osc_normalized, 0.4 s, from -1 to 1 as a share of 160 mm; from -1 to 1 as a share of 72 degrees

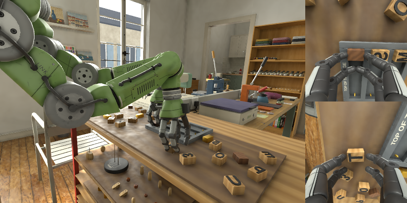R 425 -252 37, 5 -17 -98, 96 30 0, 46, tips 18 -31 147, 18 31 147, -18 31 147, -18 -31 147. L 508 -63 41, 0 0 -100, 99 11 0, 34, tips 18 24 147, 18 -26 147, -18 -7 141, -18 7 141. Base. Camera 42 -614 285, 60 78 -20, 80 -60 3

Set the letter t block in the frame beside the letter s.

[0.000, -0.004, -0.006, 0.000, 0.000, 0.000, 0.52, 0.000, 0.063, 0.000, 0.000, -0.058, 0.000, 0.000, -0.051, 0.000, 0.000, 0.051, 0.000, 0.001, 0.000, -0.011, 0.000, 0.000, 0.000, 0.69, -0.001, 0.076, 0.026, 0.000, -0.108, 0.039, 0.000, -0.008, 0.006, 0.000, 0.008, 0.006, 0.000, 0.000, 0.000]
